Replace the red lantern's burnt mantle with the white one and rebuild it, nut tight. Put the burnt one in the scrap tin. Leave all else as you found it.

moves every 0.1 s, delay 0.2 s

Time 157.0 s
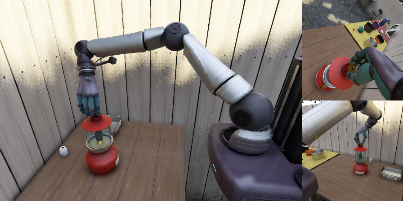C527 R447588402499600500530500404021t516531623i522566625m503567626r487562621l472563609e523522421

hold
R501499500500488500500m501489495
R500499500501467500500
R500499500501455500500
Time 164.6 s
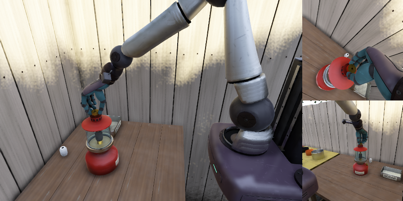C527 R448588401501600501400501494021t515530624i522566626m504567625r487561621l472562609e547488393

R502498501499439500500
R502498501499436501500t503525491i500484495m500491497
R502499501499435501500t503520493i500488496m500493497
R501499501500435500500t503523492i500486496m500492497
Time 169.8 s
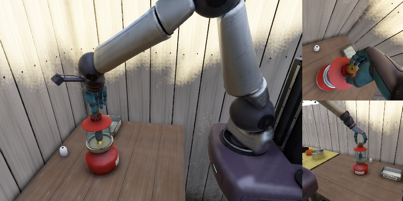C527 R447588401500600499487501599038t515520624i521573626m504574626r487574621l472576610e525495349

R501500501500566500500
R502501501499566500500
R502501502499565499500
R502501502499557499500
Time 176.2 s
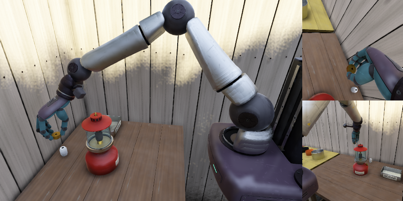C527 R418601374501600499410500456021t515530623i521566625m503566625r487561622l473564610e518506396

R488541488501522501500
R490543489501523500500
R491544491500523500500
R492547492500523500500
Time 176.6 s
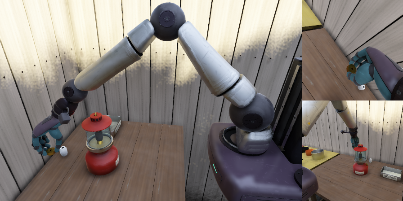C527 R413614370500600500402500479021t515530623i521566625m503566625r487561622l473564610e509510382

R493548494501522501500
R495549495501521501500
R497547496501520501500
R499539498501516500500
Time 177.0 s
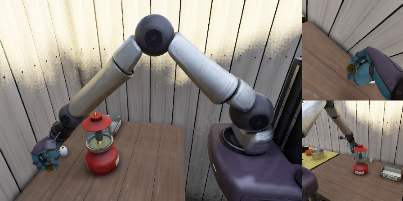C527 R410631367500600499400500506021t515530623i521566625m503566626r487561622l473564610e500519362

R500529499501511500500
R500516500500507501500
R501507501
R502502501500501500500
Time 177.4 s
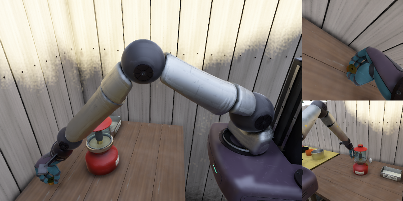C527 R409644366500600500403500524021t515530623i521566625m503566626r487561622l473564610e496528349

hold
hold
R501499501
hold
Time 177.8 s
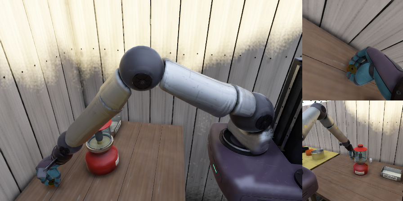C527 R409645366500600500403500525021t515530623i521566625m503566626r487561622l473564610e496529349

hold
R500499502
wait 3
R502505501
R502510501
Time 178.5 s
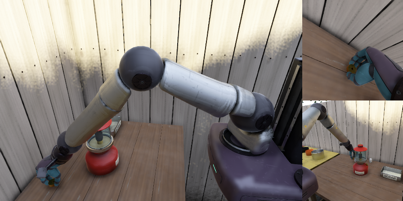C527 R409645367500600500403500525021t515530623i521566625m503566626r487561622l473564610e496529349

R502515501
R501516501
R501514501
R501510501
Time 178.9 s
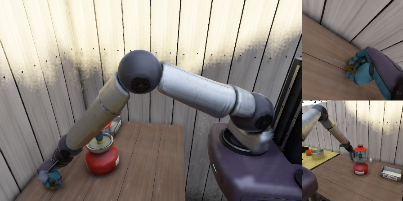C527 R409650367500600500403500525021t515530623i521566625m503566626r487561622l473564610e495532349

R501506501t502524491m501491496
hold
hold
Rt502521492i499484495m501493497
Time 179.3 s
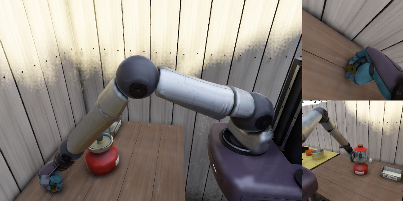C527 R409653367500600500403500525021t515530623i521566625m503566625r487561622l473564610e494534349

Rt501516495i499487496m501494498
hold
Rt501509498i500494498m501497499
R502499501t500501500i501500500m499500500
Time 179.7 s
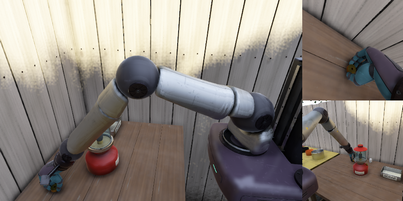C527 R409653367500600500403500525022t515529624i521566625m504566625r487561622l473564610e494534349

R502495501t500499500i500502500m500502500r500502500l500502500
R502490500t500497500i500504500m500504500r500505500l500505500
R501479501500501500500t500492500i499507500m500507500r500511500l500511500
R502466502500502500500t500492500i500507500m500506500r500510500l500510500
